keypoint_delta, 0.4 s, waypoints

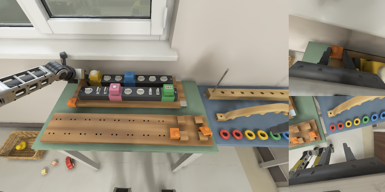R 397 334 142, 1 99 17, 100 -1 -2, 40. L -348 480 523, 1 74 67, 100 1 -2, 38. Base. Head 2 52. Camera 540, 0 78 62, 100 0 0

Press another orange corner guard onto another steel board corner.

R496505501483499502515500502 L499488500517500499487501500 B500500500
